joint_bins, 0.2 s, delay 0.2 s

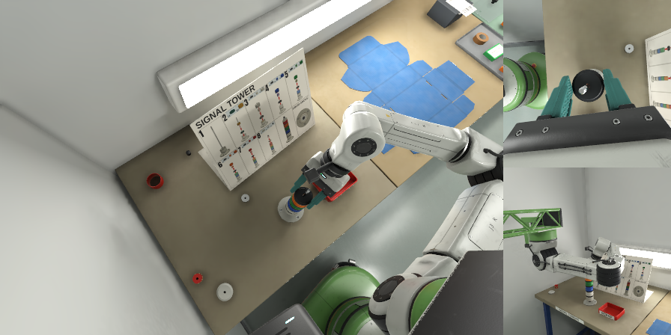R joints 95 87 -87 126 -66 79 -60, 603 -76 215, 0 49 -87, 100 -1 0, 49. Torso joints 359. Base. Camera 602 138 860, 22 -25 -94, -70 -72 2

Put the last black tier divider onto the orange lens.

128 128 128 128 128 128 128 176 128 128 128 128
